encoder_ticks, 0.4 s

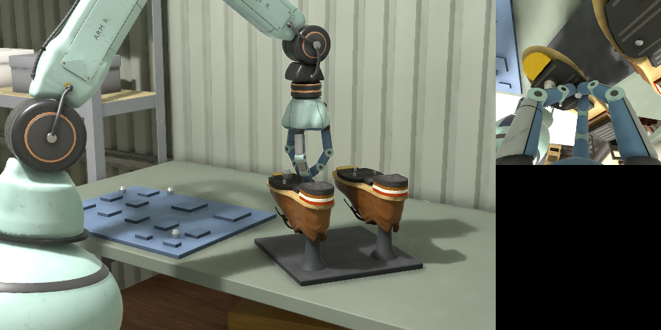R joints 29 18 102 6 51 74, 406 -231 953, 1 0 -100, -29 -96 0, 12, tips 0 -14 145, 11 1 143, -8 15 146. Torso joints 232. Base. Camera -780 -982 1295, 78 59 -23, 60 -80 -1
2380,2257,3210,2116,2627,2894,12,0,-14,145,11,1,143,-8,15,146,232,0,0,2048

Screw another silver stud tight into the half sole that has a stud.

2380,2259,3211,2116,2626,2891,17,0,-16,145,15,3,144,-11,15,146,232,0,0,2048
